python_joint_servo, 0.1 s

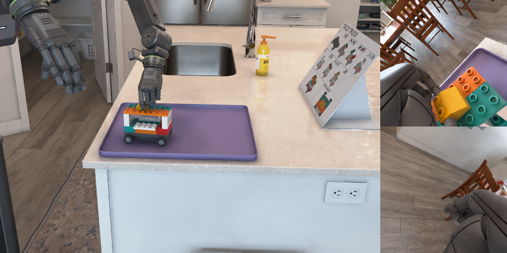R joints 120 28 -118 101 -103 61 -103, 575 -82 339, 0 0 -100, 100 0 0, 81, tips 13 -10 103, 18 89 104, 3 90 105, -11 90 102, -24 88 86. L joints 73 93 -109 116 110 -31 -59, 345 347 104, 0 2 -100, -52 86 2, 17, tips 15 -19 91, 15 -58 91, 5 -38 53, -9 -36 47, -19 -35 43. Torso joints 909. Base. Camera 1247 -535 588, -59 70 -40, 76 64 1
right.servo_j([2.092, 0.496, -2.056, 1.755, -1.804, 1.064, -1.796])
right.gripper.move(0.081)
right.move_thumb(0.013, -0.010, 0.103)
right.move_index(0.018, 0.089, 0.104)
right.move_middle(0.003, 0.090, 0.105)
right.move_ring(-0.011, 0.090, 0.102)
right.move_little(-0.024, 0.088, 0.086)
left.servo_j([1.283, 1.630, -1.900, 2.022, 1.913, -0.549, -1.023])
left.gripper.move(0.017)
left.move_thumb(0.015, -0.019, 0.091)
left.move_index(0.015, -0.058, 0.091)
left.move_middle(0.005, -0.038, 0.053)
left.move_ring(-0.009, -0.036, 0.047)
left.move_little(-0.019, -0.035, 0.043)
torso.move(0.909)
base.move(0.000, 0.000, 0.000)

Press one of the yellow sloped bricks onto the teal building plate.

right.servo_j([2.091, 0.494, -2.055, 1.751, -1.801, 1.064, -1.798])
left.servo_j([1.280, 1.625, -1.904, 2.016, 1.916, -0.545, -1.027])
left.gripper.move(0.002)
left.move_thumb(0.016, -0.037, 0.083)
left.move_index(0.018, -0.039, 0.082)
left.move_little(-0.018, -0.035, 0.043)
